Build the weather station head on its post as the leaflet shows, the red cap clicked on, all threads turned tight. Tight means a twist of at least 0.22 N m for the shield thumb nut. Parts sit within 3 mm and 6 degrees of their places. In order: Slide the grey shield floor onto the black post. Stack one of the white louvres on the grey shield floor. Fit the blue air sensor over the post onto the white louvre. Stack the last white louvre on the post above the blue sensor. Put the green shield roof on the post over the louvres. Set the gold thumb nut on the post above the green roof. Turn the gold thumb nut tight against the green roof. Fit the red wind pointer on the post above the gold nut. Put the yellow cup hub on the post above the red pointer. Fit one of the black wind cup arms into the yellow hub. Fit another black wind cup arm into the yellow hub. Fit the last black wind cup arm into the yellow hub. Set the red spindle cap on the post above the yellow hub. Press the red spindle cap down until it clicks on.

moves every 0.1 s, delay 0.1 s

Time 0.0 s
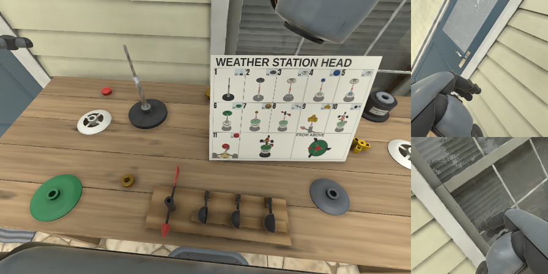C555 R516523353438529573575494566096t517487622i529606624m506607625r482607621e610531283 L406543339535530589592506462096t517513622i529394624m506393625r482393621e382577217 E505554

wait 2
R499502499499499501500
R498504498497498504500
R498505497495497506500
R497507496494495508500
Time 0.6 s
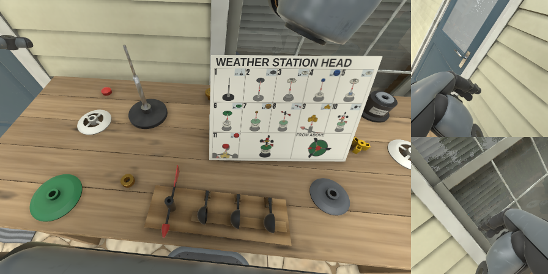C555 R515524352435529571573499568096t517487622i529606624m506607625r482607621e610532282 L406543339535530589592506462096t517513622i529394624m506393625r482393621e382577217 E505554

R495509494492494511500
R494509492490493514500
R493508490488492517500
R493507488487492520500
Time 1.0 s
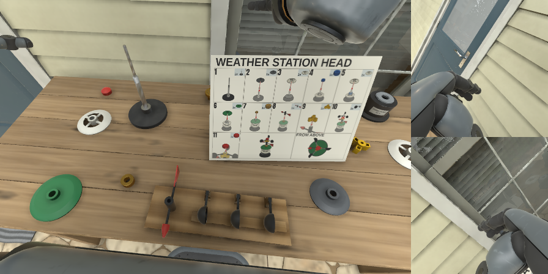C555 R512528349424525560565521573096t517487622i529606623m506607625r482607621e613536280 L406543339535530589592506462096t517513622i529394624m506393625r482393621e382577217 E505554

R493504486485492523500
R493500484484491526500e510514487
R495495483483492529500e512514484
R498489482481492532500e511515483
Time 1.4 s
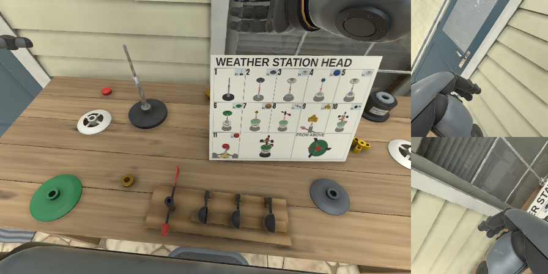C555 R509528342412507546541557571096t517487622i529606623m506607625r482607621e616542276 L406543339535530589592505462096t517513622i529394624m506393625r482393621e382577217 E505554

R501482483480493536500e511516481
R506475484479494539500e511515479
R512469487479495541500e511515477
R520463491478496543500e510515476
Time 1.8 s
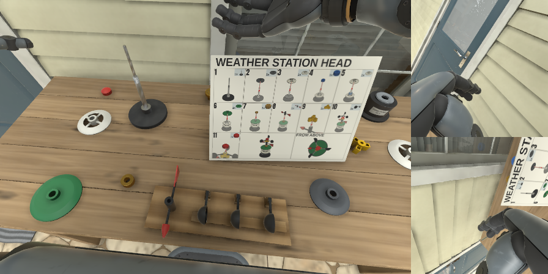C555 R510518335414471541494587550096t517487622i529606623m506607625r482607621e621548268 L406543339535530589592506462096t517513622i529394624m506393625r482393621e382577217 E505554

R528459496477498545500e509514476
R538456501476500547500e509510473
R548457506476501549500e507509473
R557460511477503551500e506509473
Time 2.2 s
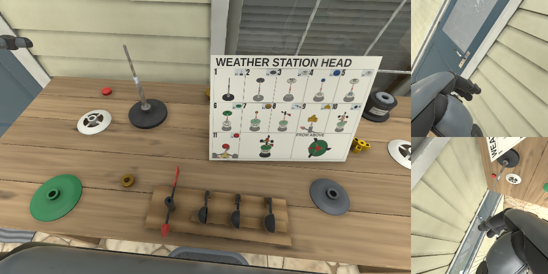C555 R526499334446438557436574519096t517487622i529606623m506607625r482607621e625553257 L406543339535530589592506462096t517513622i529394624m506393625r482393621e382577217 E505554

R566465517477505552500e506507472
R574472521476506552500e505502472
R579482522476507552500
R583493522477509552500e503497472
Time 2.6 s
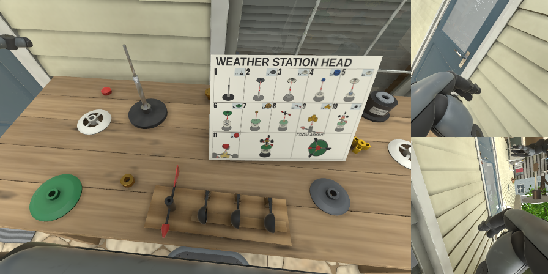C555 R557485343500442582401512508096t517487622i529606623m506607625r482607621e628554245 L406543339535530589592506462096t517513622i529394624m506393625r482393621e382577217 E505554

R584505522478511551500e502497475
R583518520477513550500
R579528516478514549500
R573538511478516548500
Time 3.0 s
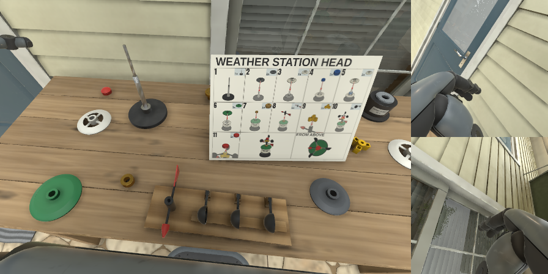C555 R594491352541490591421447530096t517487622i529606623m506607625r482607621e629552233 L406543339535530589592506462096t517513622i529394624m506393625r482393621e382577217 E505554

R566545505479517546500e499489482
R564539494483518544500e499493483 Le500498498
R563527481488518542500e499502484
R558523471490516540500e499509484
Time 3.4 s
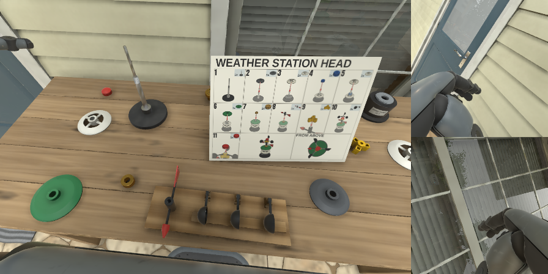C555 R624510351548546575478424561096t517487622i529606623m506607625r482607621e629549225 L406544339535530589592506462096t517513622i529394624m506393625r482393621e382577217 E505554

R550524467491514538500e498510483
R540528466490513537500e497510482
R532531466490512536500e497506483 Le500501501
R525532466491510534500e496505480
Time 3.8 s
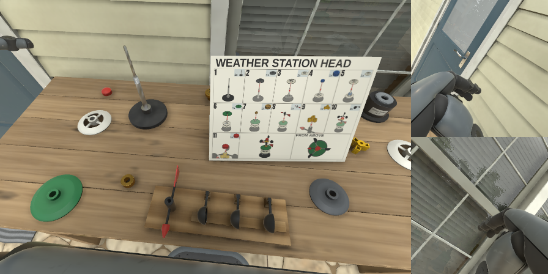C555 R643523337525577558533437570096t517487622i529606623m506607625r482607621e628554218 L406544339535530589592506462096t517513622i529394624m506393625r482393621e382577217 E505554

R518530467491509532500e496502482
R512524469492508529500e496500484
R507520470493507527500e496499485
R503516472493506524500e496499486
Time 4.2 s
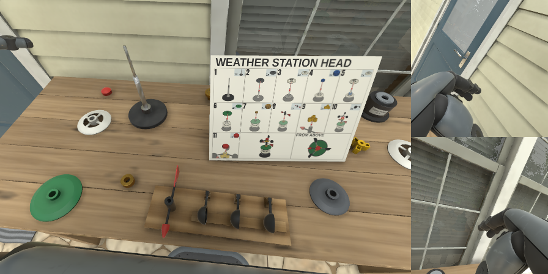C555 R649535322492588547565469569096t517487622i529606623m506607625r482607621e626554210 L406543339535530589592506462096t517513622i529394624m506393625r482393621e382577217 E505554

R500512474494505520500e496498487
R499509477495504517500e496498488
R498507480495503515500e496497488
R497505483496502512500e497496491
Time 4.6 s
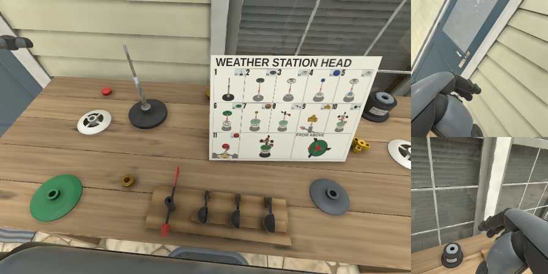C555 R648540311469585542575495566096t517487622i529606623m506607625r482607621e624555204 L406543339535530589592506462096t517513622i529394624m506393625r482393621e382577217 E505554

R497503487497502509500e498500495
R498501490498502507500e498500495
R499501494499501505500
R499501497499500502500
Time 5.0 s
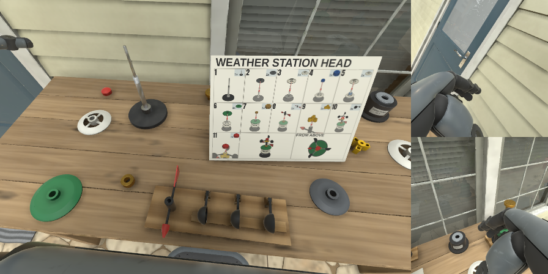C555 R647541305459582540577508563096t517487622i529606623m506607625r482607621e623554201 L406543339535530589592506462096t517513622i529394624m506393625r482393621e382577217 E505554

hold
hold
hold
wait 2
L503499501501501498500
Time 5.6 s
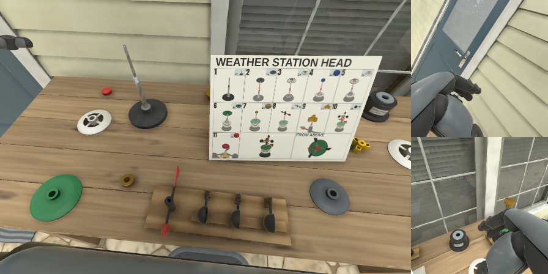C555 R646541305458582539577509563096t517487622i529606623m506607625r482607621e623554201 L406543339535530589592506462096t517513622i529394624m506393625r482393621e382577217 E505554

L508498502502503494500
L514496503502506489500e499500503
L520494503503509485500e498499503
L524491503504510481500e498500505
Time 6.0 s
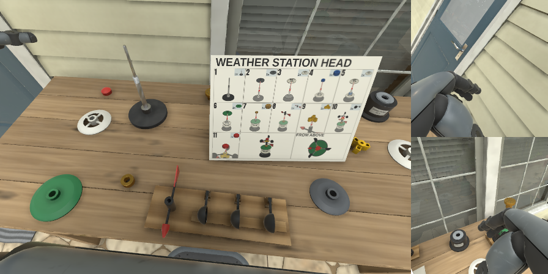C555 R646541305458582539577509564096t517487622i529606623m506607625r482607621e623554201 L410542340544523587590496456096t517513622i529394623m506393625r482393621e382578218 E505554

L528487502505512476500e499502507
L531483502505514471500e498502507
L531479500505515465500e499502509
L530474498504516461500e498503510
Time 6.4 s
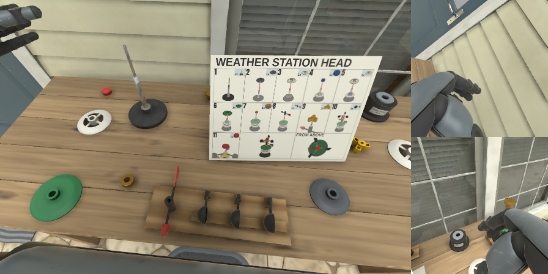C555 R646541305458582539577509563096t517487622i529606623m506607625r482607621e623554201 L424534340563496577572468439096t517513622i529394623m506393625r482393621e381578221 E505554

L526468496503517457500e499503513
L520464495501519452500e499502512
L513461495499519448500e499501513
L503459497497519445500e498502514
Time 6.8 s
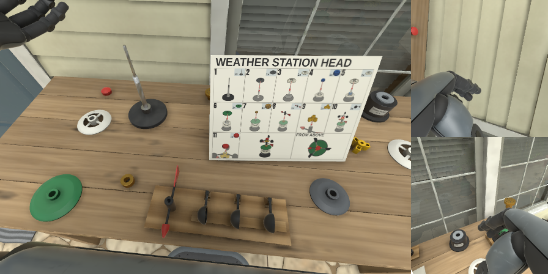C555 R646541305458582539577509563096t517487622i529606623m506607625r482607621e623554201 L434521338565454561528439425096t517513622i529394623m506393625r482393621e380579226 E505554

L493459500494520442500e498502515
L483462504492520439500e499502516
L473468510490520437500e499502516
L464476516488520436500
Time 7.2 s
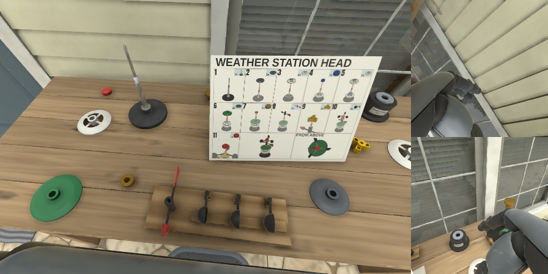C555 R646541305458582539577509563096t517487622i529606623m506607625r482607621e623554201 L428500338515417554442449437096t517513622i529394623m506393625r482393621e379579233 E505554

L458486523486519435500
L456497529484518435500
L455510535483517435500
L457522539482515435500e500500516
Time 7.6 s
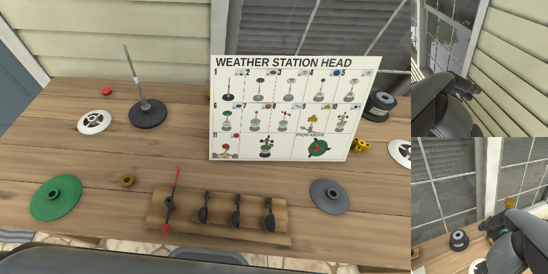C555 R646541305458582539577509563096t517487622i529606623m506607625r482607621e623554201 L411496348466439571408508462096t517513622i529394623m506393625r482393621e378578240 E505554

L462534541481512436500e500500516
L468544540480510437500
L475552538479507440500
L482557534478504443500e499495513
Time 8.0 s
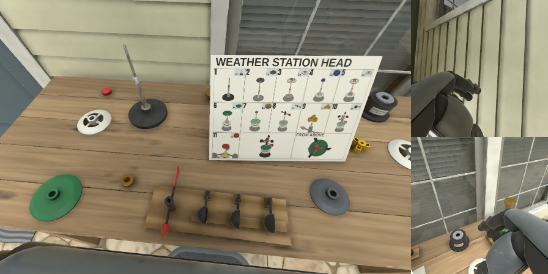C555 R646541305458582539577509563096t517487622i529606623m506607625r482607621e623554201 L392515368456514589453580464096t517513622i529394623m506393625r482393621e378578247 E505554

L490560529478501446500e499494512
L496561523478499450500e500495512
L502560517478497454500e500496510
L506557512478495459500e500495510
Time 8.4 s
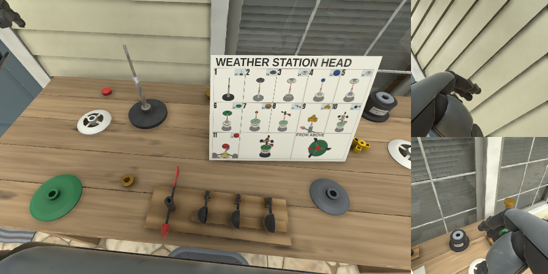C555 R646541305458582539577509563096t517487622i529606623m506607625r482607621e623553201 L390543379491565575518576437096t517513622i529394623m506393625r482393621e378576252 E505554

L509552507478494464500e500495510
L511548502479493468500e500496509
L512542498480493473500e500496507
L512536496482493478500e500496507
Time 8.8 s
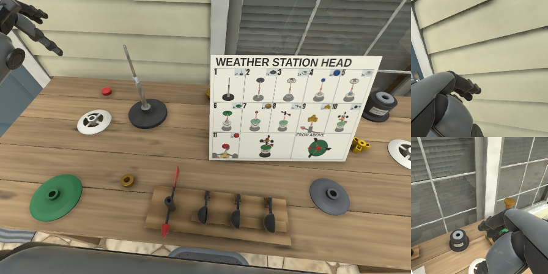C555 R646541305458582539577509563096t517487622i529606623m506607625r482607621e623553201 L395566381525582552555532423096t517513622i529394623m506393625r482393621e378575256 E505554

L511530495484494482500e500496506
L509524495487495485500e500497504
L508517495490496489500e500497503
L506513496492497493500e500498503
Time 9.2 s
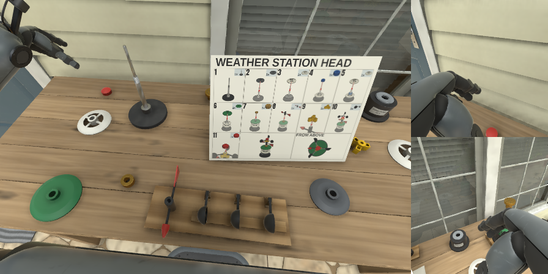C555 R646541305458582539577509563096t517487622i529606623m506607625r482607621e623554201 L400577379542582538565502424096t517513622i529394623m506393625r482393621e378573259 E505554

L503507498495498496500e500499502
L501502499e500499501
hold
hold
hold
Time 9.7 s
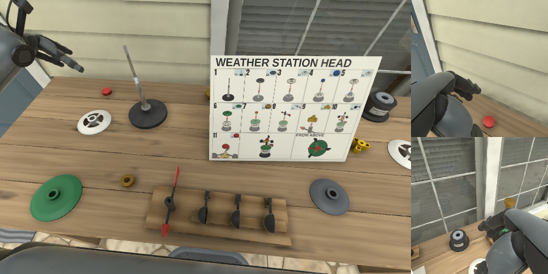C555 R646541305458582539577509563096t517487622i529606623m506607625r482607621e623554201 L402581378547582533567491427096t517513622i529394623m506393625r482393621e378573260 E505554

hold
Lm500513500r500505501
Lm500539491r502527499
Li500501500m500557469r505559478
Lm500548455r504560453
Lm500525460r502537452
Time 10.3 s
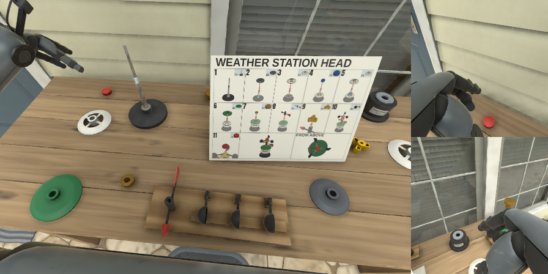C555 R646541305458582539577509563096t517487622i529606623m506607625r482607621e623554201 L402581378547582533567491427084t517513622i529394624m506431615r485423619e378573260 E505554

Lr500511469
hold
Lr500500494
L505499498500502500500t500496501i499509501m500500499
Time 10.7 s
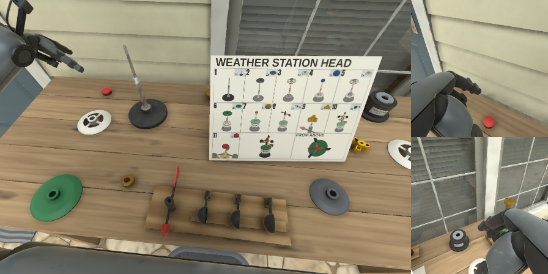C555 R646541305458582539577509563096t517487622i529606623m506607625r482607621e623554201 L402581378547582533567491427071t517513622i529395624m506456576r487460571e378573260 E505554

L518498493500506500500t500490502i499515502
L531493487500510500500t500489502i499516498
L540486484500513500500t500488500i499513492r500500499
L543480482500514500500t500489496i499512486
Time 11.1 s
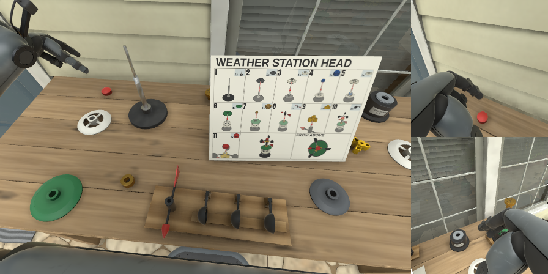C555 R646541305458582539577509563096t517487622i529606623m506607625r482607621e623554201 L409580375549582529561492421056t517505624i528409625m506456575r487460567e379573259 E505554

L543475482500515500500t500490491i500509487
L543472483499515500500t500488485i500503493
L543473483499514500500t500491492i500501500e499487512
L544475482500514500500t500491500i499508497m500500498r500500498e500487513
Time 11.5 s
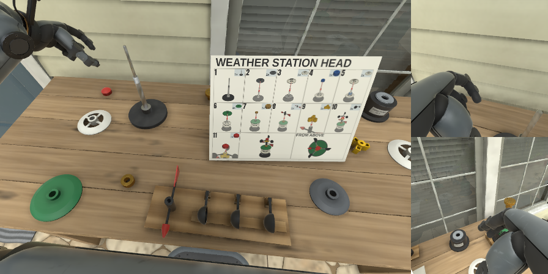C555 R646541305458582539577509563096t517487622i529606623m506607625r482607621e623554201 L428570367554582518543492410035t517490616i527422610m506456575r487460567e378571262 E505554

L545477481500514500500t500500498i500501498m500501500r500499500e501489514
L545480481500513500500t500497498i500503499m500500499r500500499
L547485482500513499500t500502495i501496500m500500501r500500501
L549489482500513499500t500501496
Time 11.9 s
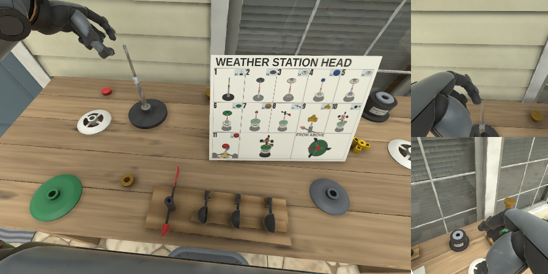C555 R646541305458582539577509563096t517487622i529606623m506607625r482607621e623554201 L448560358556583507524492403027t517484611i527425609m506457574r487459566e379565268 E505554

L549493481499512500500
L550497481499511500500t500501499i500499500
L550502482500511500500
L550505483500511499500
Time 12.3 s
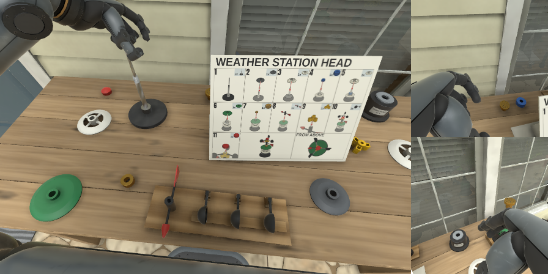C555 R646541305458582539577509563096t517487622i529606623m506607625r482607621e623553201 L470556350556583496506491401029t517485608i527423609m506456575r487460566e382562278 E505554

L550509484500511499500
L550512485500510500500
L549515485500509500500
L549517485501509499500
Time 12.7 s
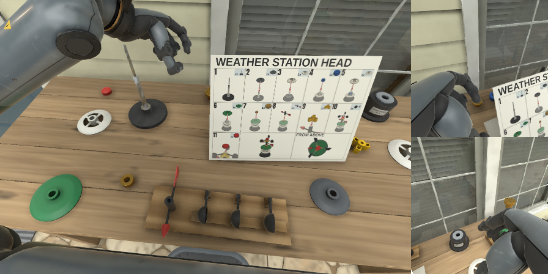C555 R646541305458582539577509563096t517487622i529606623m506607625r482607621e623553201 L492560342554583487490491401030t517485608i527423609m506456575r487460566e390563289 E505554

L548519485501509499500
L548521485500509500500
L547522486500509500500
L546523486500509500500
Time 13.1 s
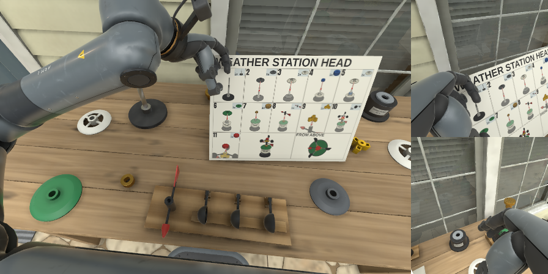C555 R646541305458582539577509563096t517487622i529606623m506607625r482607621e623553201 L513568335552583480477492403030t517485608i527423609m506456575r487460566e402568300 E505554

L546524485500509500500
L545525485500509499500
L544526484500509499500
L544526483501510500500e532508510
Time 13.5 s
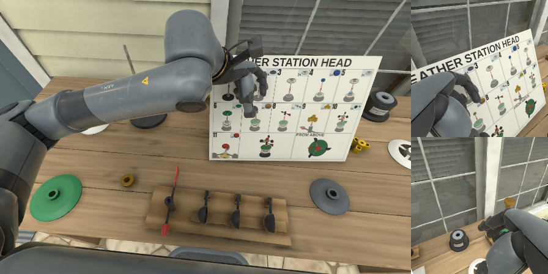C555 R646541305458582539577509563096t517487622i529606623m506607625r482607621e623553201 L533579329549583473463491407030t517485608i527423609m506456575r487460566e416573307 E505554

L543526482501510500500
L542526481500510499500
L542527480500511499500
L541528479500511500500
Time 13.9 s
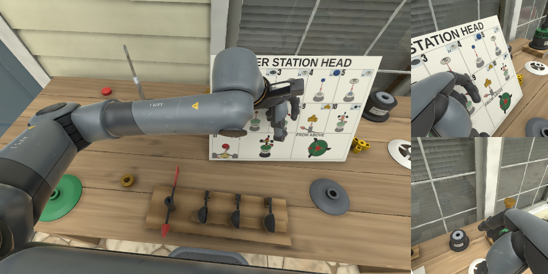C555 R646541305458582539577509563096t517487622i529606623m506607625r482607621e623554201 L552590320544583466449492414030t517485608i527423609m506456575r487460566e431577311 E505554

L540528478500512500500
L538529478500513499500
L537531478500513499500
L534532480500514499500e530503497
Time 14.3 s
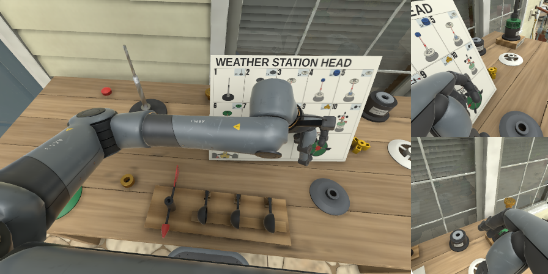C555 R646541305458582539577509563096t517487622i529606623m506607625r482607621e623554201 L567601311537584460436492424030t517485608i527423609m506456575r487460566e446581311 E505554

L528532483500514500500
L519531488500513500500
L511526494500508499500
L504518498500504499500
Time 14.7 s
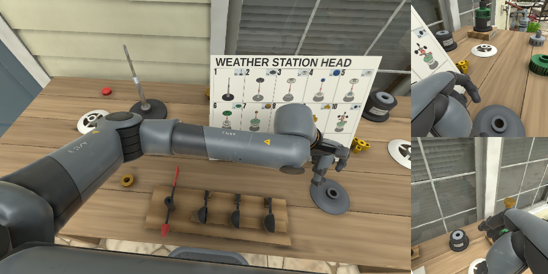C555 R646541305458582539577509563096t517487622i529606623m506607625r482607621e622554201 L582617302526584452420491441030t517485608i527423609m506456575r487460566e458582309 E505554

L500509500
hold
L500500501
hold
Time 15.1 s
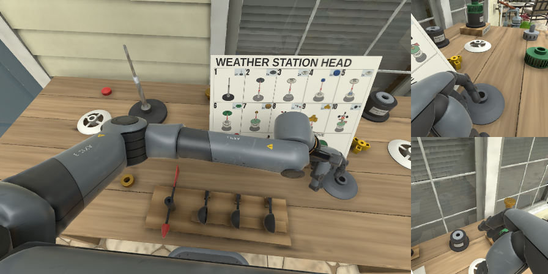C555 R646541305458582539577509563096t517487622i529606623m506607625r482607621e623554201 L583622301525584451418492444030t517485608i527423609m506456575r487460566e459584308 E505554

L501499502500497500500
L504499504500490500500
L506499507500485499500
L507499508500482499500
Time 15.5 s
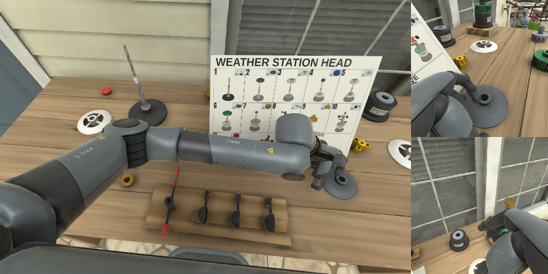C555 R646541305458582539577509563096t517487622i529606623m506607625r482607621e623554201 L584622302530583454424492436030t517485608i527423609m506456575r487460566e459585307 E505554

L508500508500482500500
R500500500 L508500507501482500500
L508499508501482500500
L508499507500483500500e511506492
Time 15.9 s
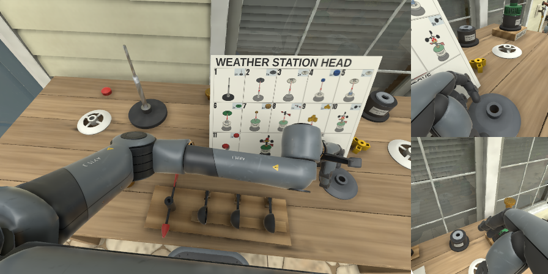C555 R646541305458582539577509563096t517487622i529606623m506607625r482607621e623554201 L588621306541583464443492418030t517485608i527423609m506456575r487460566e462590303 E505554

L506499506500487499500
L503500503501493499500
hold
hold
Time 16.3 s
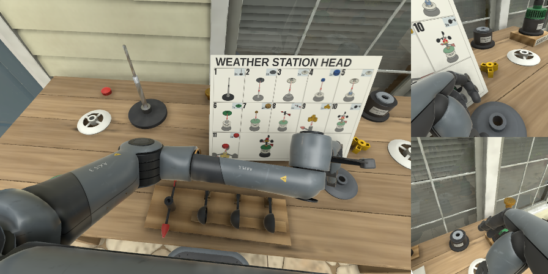C555 R646541305458582539577509563096t517487622i529606623m506607625r482607621e623553201 L590621309547583471457493410030t517485608i527423609m506456575r487460566e466592300 E505554

L506505497499500501500t500498499i500501500
L513510494t500497500i500502500e513494500
L514513492t500492499i499508498m500500498r500500498e513489503
L511515495t500498500i500502500m500500499r500501500e509489504
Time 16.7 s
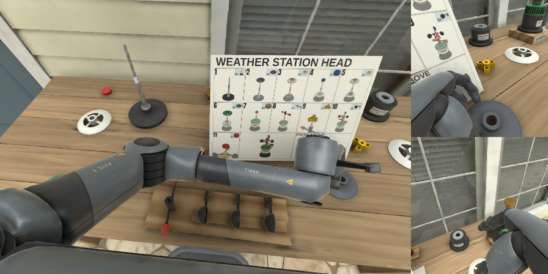C555 R646541305458582539577509563096t517487622i529606623m506607625r482607621e623553201 L594624307546583470457492410027t517483608i527424609m506456575r487460566e469592300 E505554

L506514497m500500501r500500501e506492503
L502510498t500503500i500497501m500500501r500500501e503495503
L501505499m500500501e501497502
L500502500
